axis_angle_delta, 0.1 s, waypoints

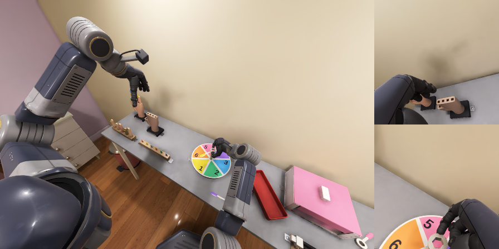R 533 14 87, -4 50 -87, 100 8 0, 14, tips 18 26 107, 17 66 108, 7 45 63, -10 42 56, -22 41 51. L 485 337 395, 0 0 -100, -99 -16 0, 96, tips 15 12 123, 21 -106 124, 4 -106 125, -13 -107 122, -28 -104 102. Base. Camera 112 27 655, 70 22 -68, 30 -95 0

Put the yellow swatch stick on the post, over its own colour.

right position: 0.0 -0.1 -1.7; gripper: 0.0; thumb: -0.1 0.7 -0.3; index: 0.2 -0.9 -0.4; middle: 0.0 0.0 0.0; ring: 0.0 -0.1 0.1; little: 0.1 -0.1 0.1
left position: 0.0 0.0 0.0; rotation: 0.72 -0.70 0.00 0.1
base: 0.0 0.1 0.0
